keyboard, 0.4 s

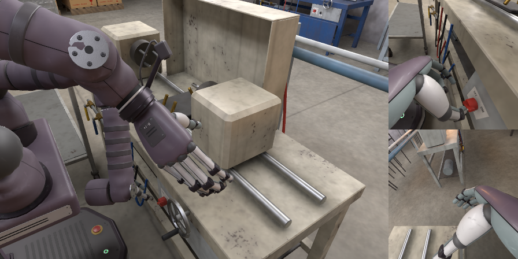R 28 330 405, 59 68 43, 36 25 -90, 114, tips 15 -24 137, 21 109 141, 4 109 141, -13 110 136, -28 111 118. L -183 780 709, 63 73 25, 53 -17 -83, 35, tips 15 -7 140, 15 -77 141, 7 -35 80, -9 -32 70, -22 -32 63. Camera 1301, 0 57 82, 100 0 0

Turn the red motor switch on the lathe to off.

L> d9 f12 w1 x7 thumb 0 -5 0 index 0 6 0
